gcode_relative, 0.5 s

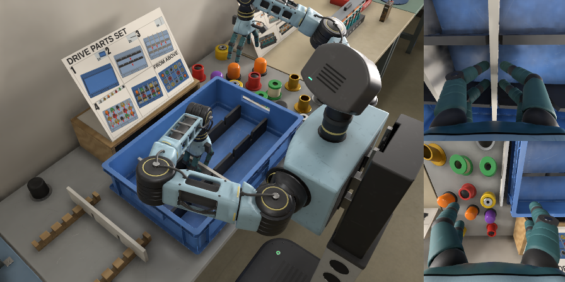R 546 -343 259, 0 0 -100, 0 100 0, 112, tips 19 -66 131, 19 66 131, -19 66 131, -19 -66 131. L 430 76 61, 0 6 -100, -3 -100 -6, 16, tips 19 16 131, 19 -16 131, -19 -16 131, -19 16 131. Base. Camera -100 665 1021, 43 -54 -73, -79 -62 0

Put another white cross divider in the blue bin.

T2 G91 G1 X1.8 Y7.3 Z34.4 A0.0 B0.0 C0.0 S25.7
T2 M100 (thumb) 0.0 2.5 0.0
T2 M100 (index) 0.0 -1.5 0.4
T2 M100 (middle) 0.0 -2.7 0.3
T2 M100 (ring) 0.0 2.0 0.4
